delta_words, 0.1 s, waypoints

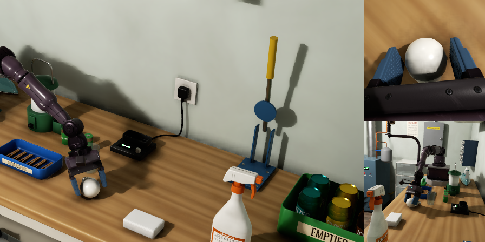R -187 1025 1488, 33 87 -36, -90 19 -38, 71. Camera 1062, 4 47 88, 100 -8 0

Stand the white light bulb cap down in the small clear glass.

R down 5 away 1 tipaway 2 cw 1 tipleft 4
